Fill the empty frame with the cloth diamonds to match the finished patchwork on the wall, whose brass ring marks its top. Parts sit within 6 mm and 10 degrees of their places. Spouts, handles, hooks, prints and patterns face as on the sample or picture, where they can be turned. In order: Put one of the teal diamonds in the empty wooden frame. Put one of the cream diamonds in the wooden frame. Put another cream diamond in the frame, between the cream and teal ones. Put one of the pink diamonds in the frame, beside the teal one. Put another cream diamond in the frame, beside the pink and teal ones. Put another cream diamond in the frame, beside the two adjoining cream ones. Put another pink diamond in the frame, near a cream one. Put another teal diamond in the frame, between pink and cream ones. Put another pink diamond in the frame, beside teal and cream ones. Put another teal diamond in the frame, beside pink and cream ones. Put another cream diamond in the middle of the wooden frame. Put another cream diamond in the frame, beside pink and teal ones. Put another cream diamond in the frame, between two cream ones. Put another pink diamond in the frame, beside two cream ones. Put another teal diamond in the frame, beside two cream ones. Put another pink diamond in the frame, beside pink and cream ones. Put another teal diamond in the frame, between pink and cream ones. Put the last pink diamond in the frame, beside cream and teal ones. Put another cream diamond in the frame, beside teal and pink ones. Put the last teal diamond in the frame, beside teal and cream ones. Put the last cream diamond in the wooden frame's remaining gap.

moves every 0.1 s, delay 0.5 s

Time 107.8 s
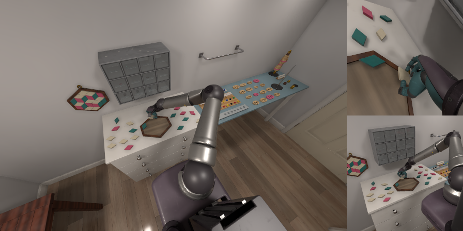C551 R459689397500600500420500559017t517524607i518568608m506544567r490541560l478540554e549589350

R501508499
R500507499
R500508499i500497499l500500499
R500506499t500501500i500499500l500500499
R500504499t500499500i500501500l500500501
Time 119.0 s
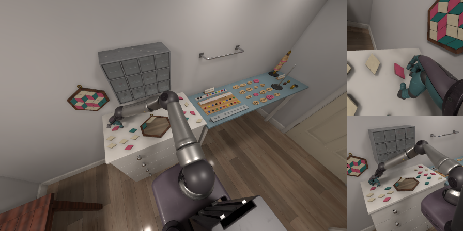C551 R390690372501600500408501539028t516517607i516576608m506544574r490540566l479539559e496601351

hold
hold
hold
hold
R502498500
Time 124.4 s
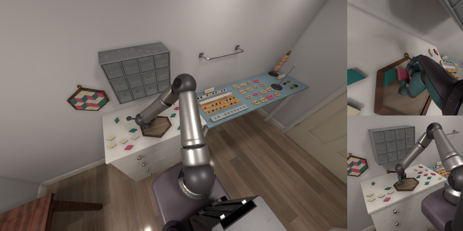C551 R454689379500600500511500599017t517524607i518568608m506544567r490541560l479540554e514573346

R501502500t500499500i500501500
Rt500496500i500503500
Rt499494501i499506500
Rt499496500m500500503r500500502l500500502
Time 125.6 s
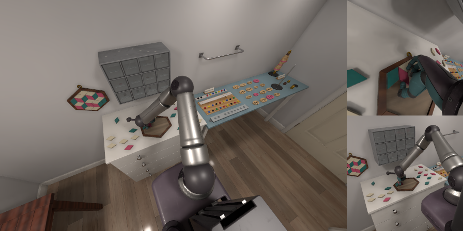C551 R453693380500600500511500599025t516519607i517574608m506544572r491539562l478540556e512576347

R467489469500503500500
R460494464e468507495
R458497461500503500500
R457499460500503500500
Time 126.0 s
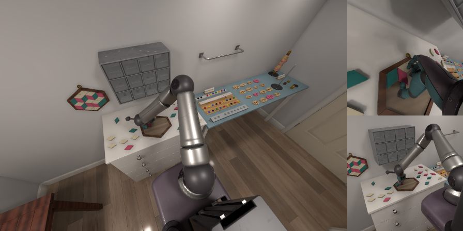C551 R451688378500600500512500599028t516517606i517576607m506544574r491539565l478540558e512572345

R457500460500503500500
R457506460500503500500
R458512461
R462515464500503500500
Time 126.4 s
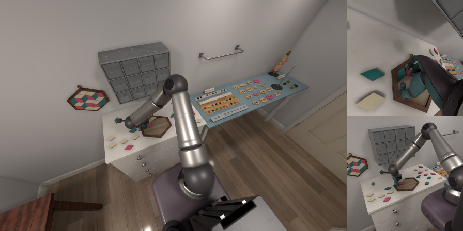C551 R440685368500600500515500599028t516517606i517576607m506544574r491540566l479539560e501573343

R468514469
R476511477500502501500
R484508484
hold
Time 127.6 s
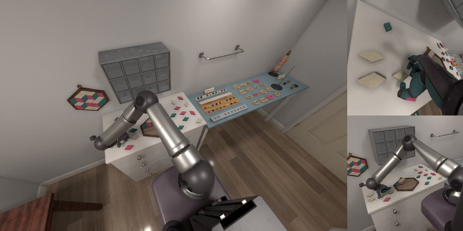C551 R412691343500600500521500598028t516517606i517576607m506544574r491540566l479539560e475585335

Rt500502500m500500499r499500499l500500499
R501501500t500502500i500496500m501500500r499500500l500500501
Rt501506500i501495500l500500501
Rt501504500m500500501r500500501
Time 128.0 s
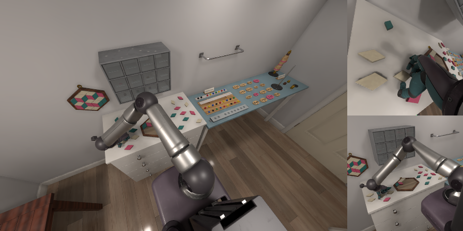C551 R411695344500600500521500598025t516519606i517574607m506544574r491540566l479539559e474588335

Rt500499500
Rt500499499m499500499r500500499l500500499
Rt500501499i500497499m500500497r500500497l500500497
Rt500503499i500497499l501500497
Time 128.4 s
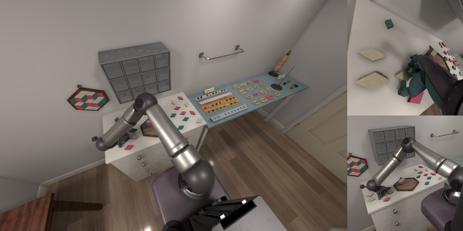C551 R411696344500600500521500598018t517524606i517569607m507544574r490540566l479539560e474589335

R502495500m500500497r500500497
R502489500t500503499m500500497r500500497l501501498e504496502
R507483504m500500497l500500498e510490504
R516480509500499500500m500500497r500501498l500500498e518484507
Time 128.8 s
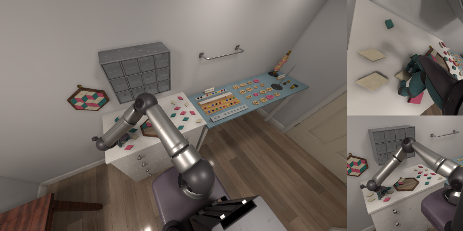C551 R411696344500600500521500598018t517523606i517568607m506544573r490540565l478539559e474589335

R527480517500498500500e528479510
R538482523500497500500i501496499m500500498r500501498l500501499
R546485529500496500500
R552487532500496500500
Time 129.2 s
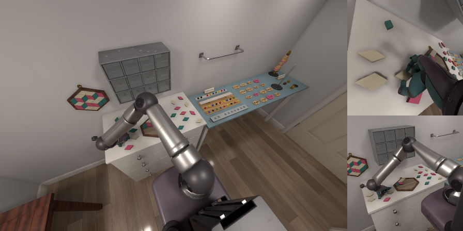C551 R412694344500600500521500598017t517524606i517569608m506544569r490540561l479540556e476587336

R554490533500497500500
R555494534500497500500
R552500532500497500500e544487509
R547506529500497500500e538494509
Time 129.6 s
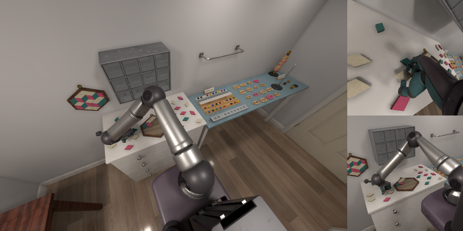C551 R423687351500600500518500598017t517524606i517569608m506544567r490541560l478540554e487579340

R537509523500497500500
R527509516
R517506509
R509503504500499500500
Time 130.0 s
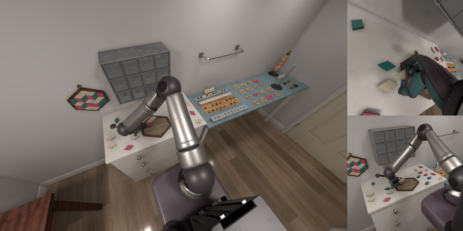C551 R441685363500600500514500599017t517524606i517569608m506544566r490541559l478540554e503572343

hold
hold
hold
R501503499
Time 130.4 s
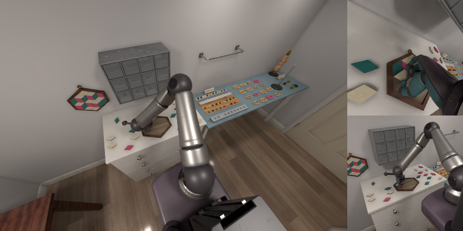C551 R452689370500600500511500599017t517524606i517569608m506544566r490541559l478540554e511572344

R501507499
R500509501
R500508502
R500505502500499500500
R500503501t500502500i500497499r500501500
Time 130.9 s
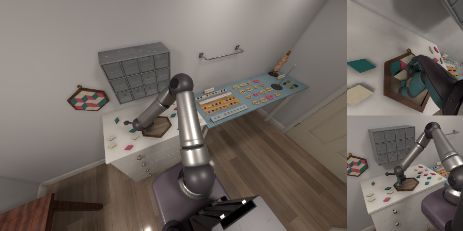C551 R452689370500600500510500599017t517524606i517569608m506544566r490541559l478540554e511572345

R500501501t500501500i500499500
R500501500t500499500i500501500r500499500
Rt500496500i500504500r500499500
Rt499494500i499506500
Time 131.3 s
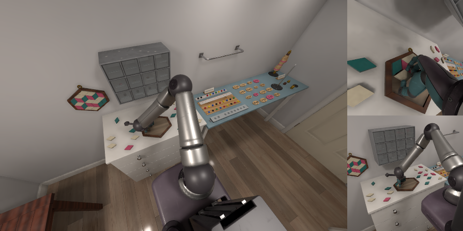C551 R452692371500600500510500599017t517524606i517569608m506544566r490541559l478540554e510574346

Rt499496500m500500503r500500502l500500502
Rt500498500
hold
R501498500t500498500i500503500m500500502r500500502l500500501
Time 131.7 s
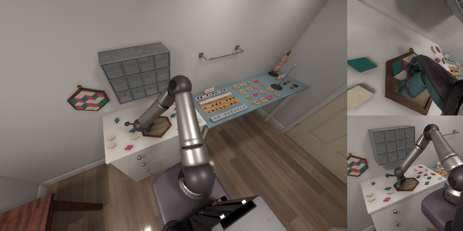C551 R452693371500600500510500600018t517524607i517569608m506544566r490541560l478540554e510575346

R501493499i500504500m500500503r500500502l501499502
R499487497500501500500i500502500m500500504r500500502l501499503
R491484490500502500500r500500502
R482486482500503500500m500500502r500500502
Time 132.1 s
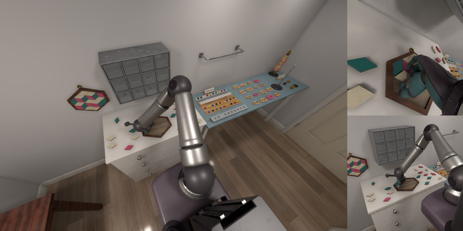C551 R452693371500600500510500600025t516519607i516574608m506544569r490540561l478540556e510575346

R470493471500503501500r500500502l500500501e475505496
R462499464500504500500e466512496
R460506461500504500500
R462509464500504500500
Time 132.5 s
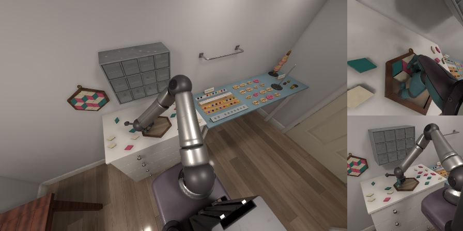C551 R452690371500600500510500599028t516517607i516577608m506544573r490540564l479539558e510572345

R471510473500503500500
R481508481500503500500
R491505490
hold
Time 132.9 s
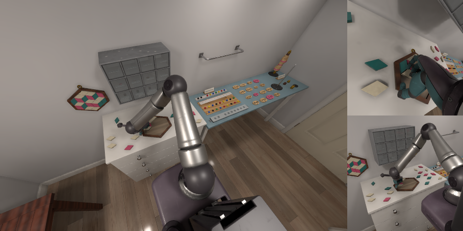C551 R441688361500600500514500599028t516517607i516577608m506544574r490540566l479539559e499575343

hold
hold
R502504501500499500500
R502508503500498500500t500502500i500497500
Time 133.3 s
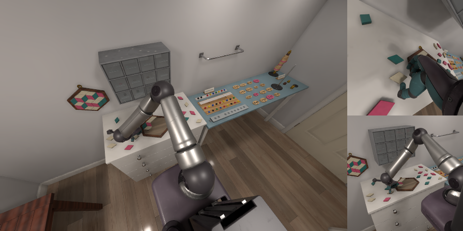C551 R431691352500600500518500598028t516517607i516577608m506544574r490540566l479539559e490579341

R502511503t500503499i500497499
R501509501t500505500i500495500
R501506499t501507500
R501503499t500502500i500497500m500500499r500500499l500500499
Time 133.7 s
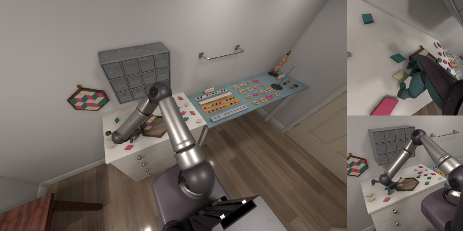C551 R430692352500600500518500598028t516517607i516577608m506544574r490540566l479539559e490580341

R501501500t501501500i501496500m500500501r500500501l501500500
Rt501506500i501495500
Rt501503500i501495500m500500501r500500501l500500501
Rt500499500i500499500
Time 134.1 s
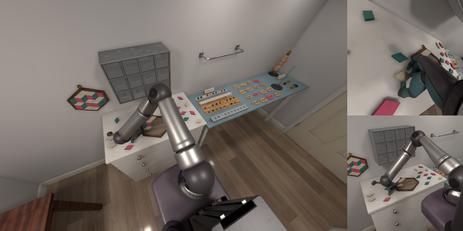C551 R431696352500600500517500599021t516522607i517572608m506544574r490540566l479539559e489582342

Rt500500499i500497499m500500498r500500498l500500499
Ri500497498m500500497r500500497l500500497
Rt500503499i500496499m500500497l501500497
R501496500t500504499m500500497r500500497
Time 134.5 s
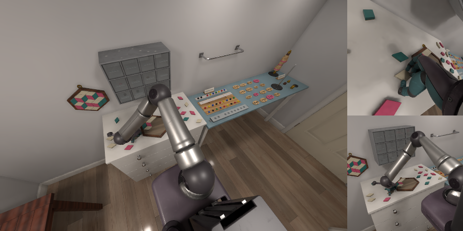C551 R430696352500600500517500599017t517524607i517569608m506544575r490540566l479539560e489582342

R502489500m500500497r500500497l501500498
R506483505500499501500t500503499m500500497l500500498
R513480512m500500497r500501497
R522481521500499500500
R530482531500499500500i501496498m500500498l500501499e534483505
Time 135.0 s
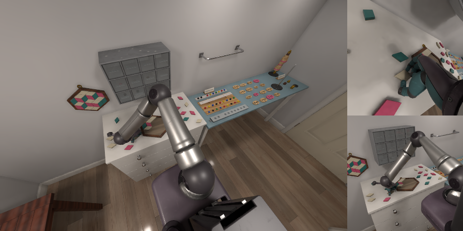C551 R430696352500600500517500599017t517524607i517568608m506544571r490540563l479539557e489582342

R537485537500498500500e540484506
R541487542e543486506
R543490544500498500500
R543493545
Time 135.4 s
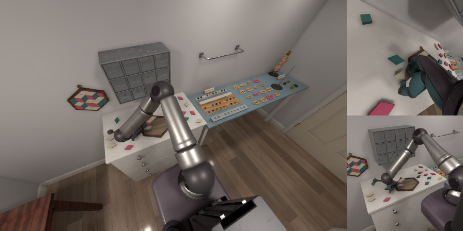C551 R434690356500600500516500599017t517524607i517568608m506544567r491541560l479539555e494577342

R544496545500498500500
R544499545
R542502542
R537507537501499500500e527506505
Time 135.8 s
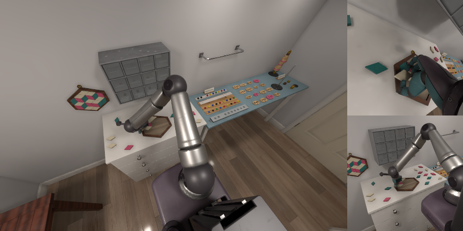C551 R447686370500600500514500599017t517524607i517568608m506544566r491541559l479540554e508571344

R529510530501498500500
R521509521
R513506512
R507503505
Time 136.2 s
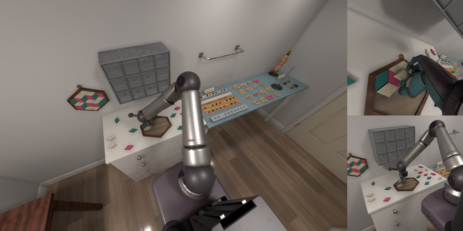C551 R462685386500600499512501599017t517524607i517568608m506544566r491541559l479540554e521569344

hold
hold
hold
hold
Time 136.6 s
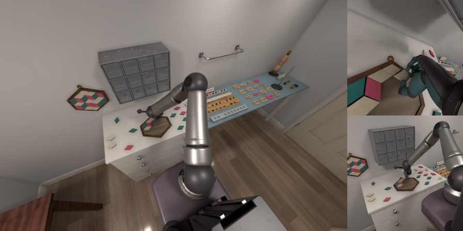C551 R470688394500600500511500599017t517524607i517568608m506544566r491541559l479540554e526572346

hold
R499499499
hold
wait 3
R501503499
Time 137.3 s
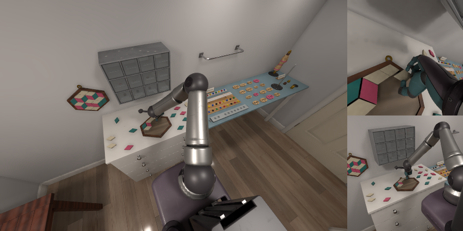C551 R470689395500600500511500599017t517524607i517568608m506544566r491541559l479540554e527572346

R501507498
R500509499
R499508500
R499508501
R499508501t500502499i500497499
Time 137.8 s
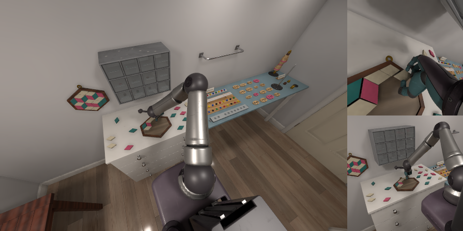C551 R470689395500600500511500599017t517524607i517568608m506544566r491541559l479540554e526572346

R500506500t500501500i500499500
Rt500499500i500501500
R501501499t500496500i500503500
Rt499494500i499506500
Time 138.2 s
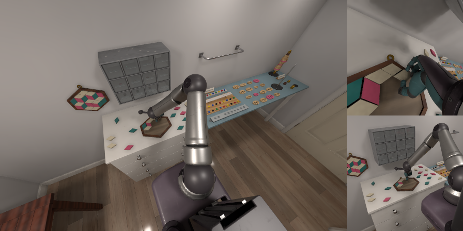C551 R470692395500600500511500599017t517524607i517568608m506544566r491541559l479540554e525574347

Rt499496500m500500504r500500502l500500502
Rm500500506
Rm500500506
R500498499t500498499i500502499m500500504r499500502l500500502
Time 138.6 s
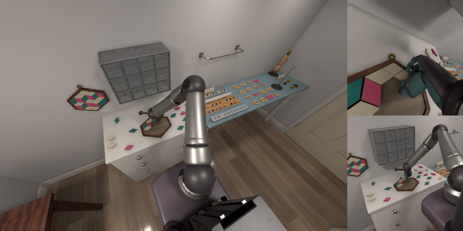C551 R469694395500600500511500599019t517523607i517569608m506544566r491541559l479540554e525576348

R501493499
R503486500t500499500r500500502l500500502
R512481502500501500500i500501500m500500501r500500502
R523479505500502500500r500500502
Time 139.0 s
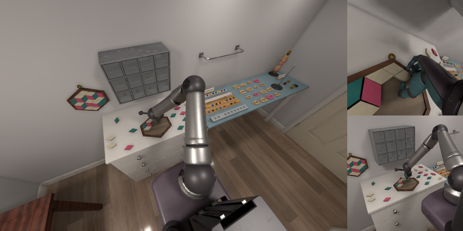C551 R470694395500600500511500599025t516519607i516574608m506544572r491541561l478540556e525576348

R536482508l500499501e526484490
R546485510500502500500r500499501
R553491512500502500500r500499501l501499501
R557495512500503500500
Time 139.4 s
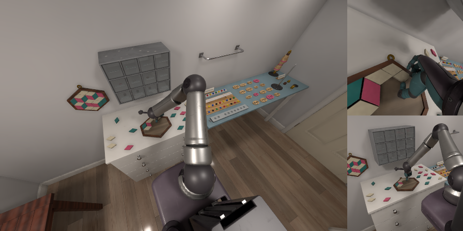C551 R471690395500600500511500599027t516518607i516576607m506543574r490541564l478540558e526573347

R559498513500503500500r500500501
R559499513e532496489
R559500513500502500500e532498490
R559499513500503500500e530498489
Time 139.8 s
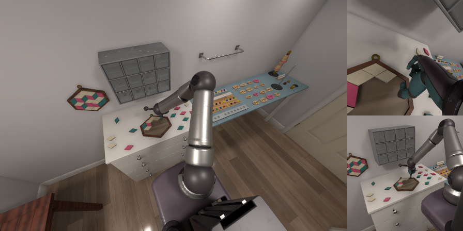C551 R485685399500600500513500599027t516517607i516576607m506543574r490540565l478539559e535567343

R559499513e526498489
R559500513500503500500e525500490
R559506513
R558512513500503500500
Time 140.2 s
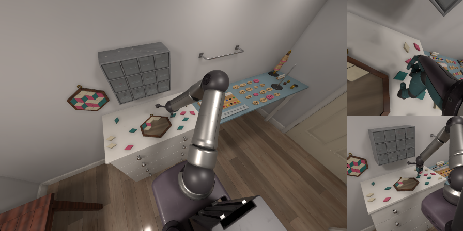C551 R505685404500600500516500599027t516517607i516576607m506543574r490540566l479539560e546565339

R553515511
R545514510500503500500
R533511507
R522508504
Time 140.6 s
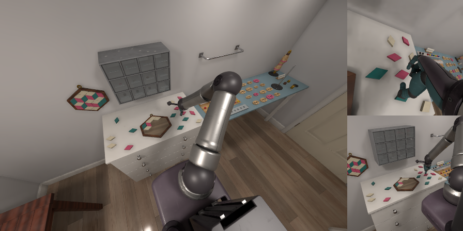C551 R525685409500600500519500598027t516517607i516576607m506543574r490540566l479539560e555565335

R511505501
hold
hold
R500499499
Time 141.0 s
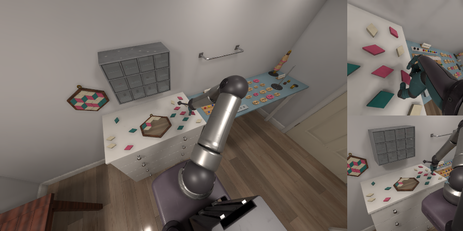C551 R542690413500600499523501597027t516517607i516576607m506543574r490540566l479539560e561569335

Re504502499
hold
hold
hold
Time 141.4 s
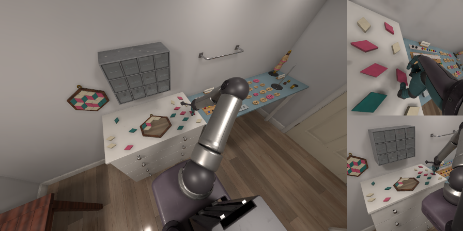C551 R545692413500600499523501597027t516517607i516576607m506543574r490540566l479539560e562570335

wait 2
R500504499
R500508498501499500500t500502499i500498500
R500511498t500503500m500500499r500500499
R500509499t501505500i501496501m499500500r500499500
R500506499t501507500i500497500m499500500r500499500
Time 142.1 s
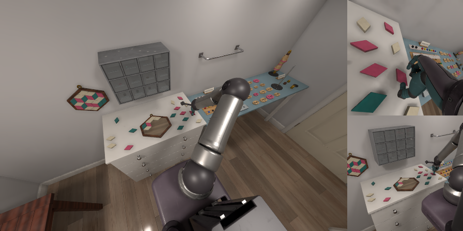C551 R545692413500600499523501597027t516517607i516576607m506543574r490540566l479539560e563571335

R500503499t500502499m500500499r500500499l500500499
Rt500501500i500495500m501500500r500501500l500500501
Rt501505500l500500501
Rt501502500i501495500r500500501
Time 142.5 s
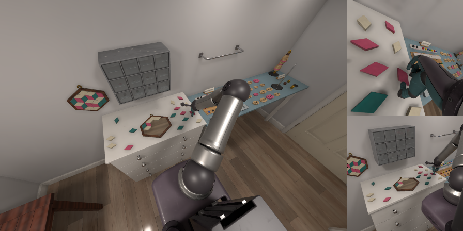C551 R545695413500600500522500598025t516520606i516575607m506544574r490540566l479539560e565574336

Rt500498500i500499500
R500500499t500500499i501497499m500500499r500500499l500500498
Rm500500497r500500497l501500497
Rt500503499i500496499
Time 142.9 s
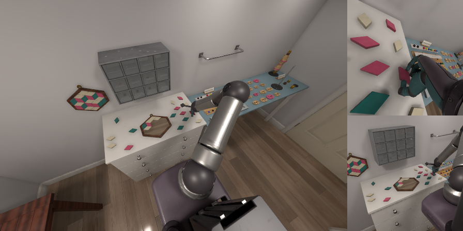C551 R545696413500600500522500598018t517523606i517570608m506543574r490540565l479539560e565575336

R499496499m500500497r500500497l501500497
R499489499i500496499m500500497r500500497
R492483497500499500500m500500497l500500498
R482480493500498500500m500500497r500501498l500501498
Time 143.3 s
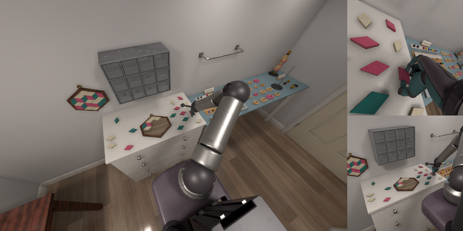C551 R545696413500600500522500598018t517523606i517568608m506543573r490540566l478539559e565575336

R468481488500498500500
R455483485500497500500e484485499
R446485482500497500500m500501499r500501498l500501499e481488501
R440487480500497500500e478490503
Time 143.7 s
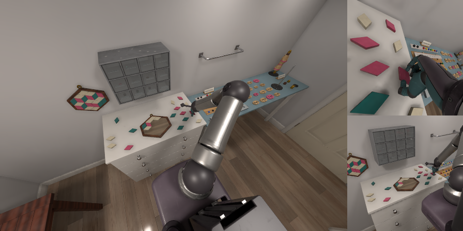C551 R545694413500600500522500598017t517524607i517568608m507544569r490540562l479539556e564572335

R437490479500497500500e474493506
R435493479500497500500e472496509
R435496479500497500500e471500511
R436499479499497500500e470503512
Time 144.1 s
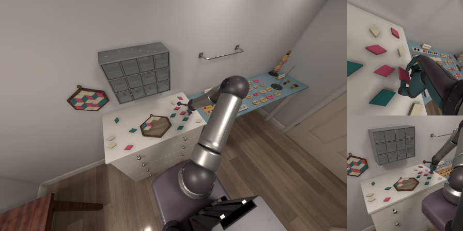C551 R533688409500600500519500598017t517524607i517568608m507544567r490541560l479540554e558567335

R440503479499497500500e470507514
R446507482500497500500e472511515
R457510485
R469510489500498500500
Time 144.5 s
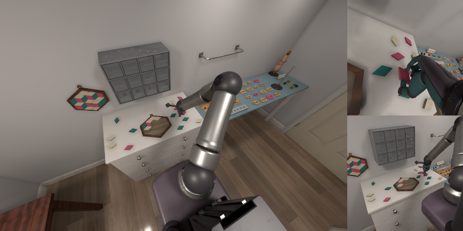C551 R512685403500600500516500599017t517524607i517568608m507544566r490542559l479541553e549564337

R482506493
hold
hold
hold
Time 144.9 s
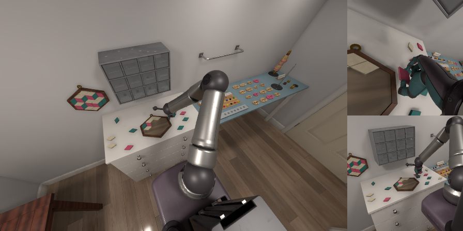C551 R491687396500600500512500599017t517524607i517568608m507544566r490542559l479541553e540568342

R500503500
R500507500
R499509499
R499509498
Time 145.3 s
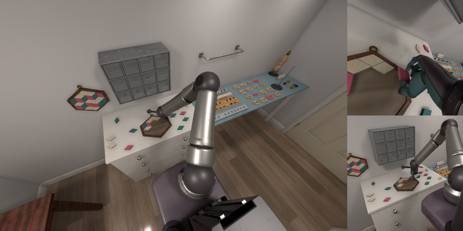C551 R485689394500600500511500599017t517524607i517568608m507544566r490542559l479541553e537569344

R499508498
R499508498i501497499
R500506499t500501500i500499500
Rt500499500i500501500
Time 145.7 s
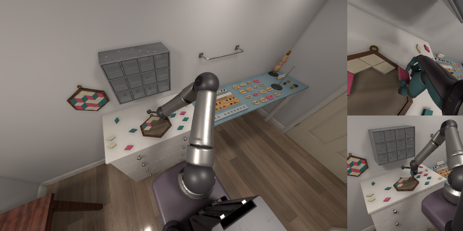C551 R484691394500600500511500599017t517524607i517568608m507544566r490542559l479541553e536571345

Rt499496500i499503500
Rt499494501i499506500
Rt499496500m500499504r500499503l500499502
Ri500503499m500499505r500498503l500498503
